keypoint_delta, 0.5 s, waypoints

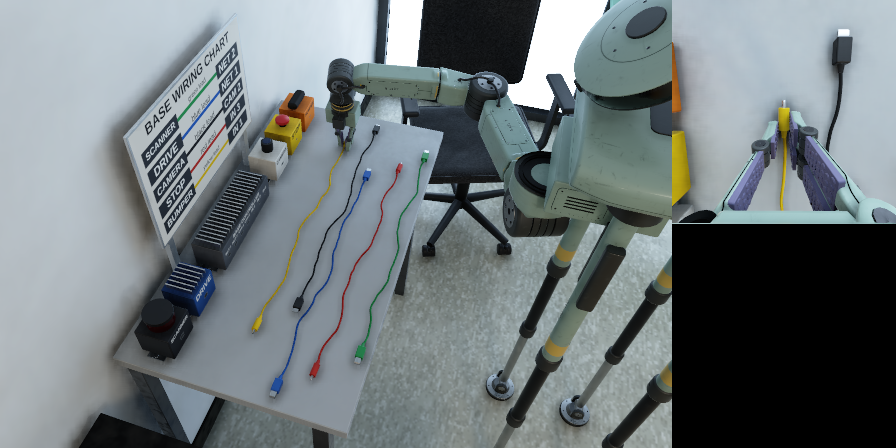R 24 1072 1291, 6 98 17, 95 0 -32, 12. Base. Camera 1093, 0 74 67, 100 0 0

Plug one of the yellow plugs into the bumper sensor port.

R499484498510495513488495526 B500500500
